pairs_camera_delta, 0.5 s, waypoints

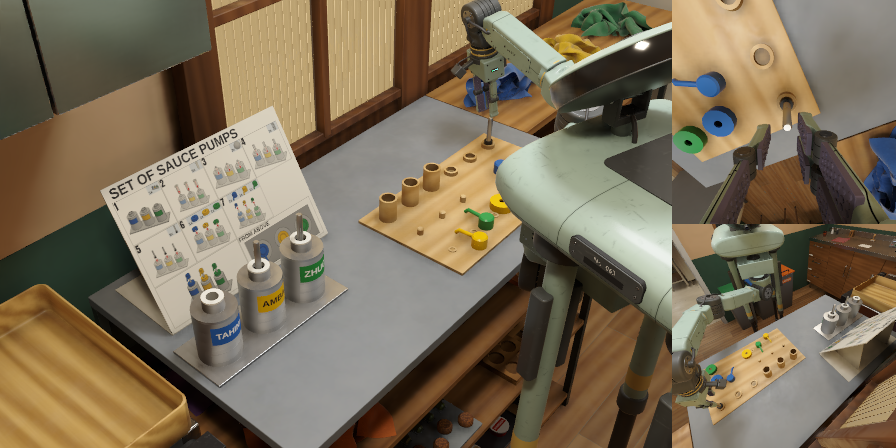R 373 -287 1895, 20 75 64, -36 -55 76, 28. Base. Camera 1042, -3 -80 -60

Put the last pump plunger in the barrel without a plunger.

position x=+8 y=-3 z=+6 rotation rx=+0.5 ry=-0.3 rz=-1.1 | base forward=+0 left=+0 turn_left=+0.0
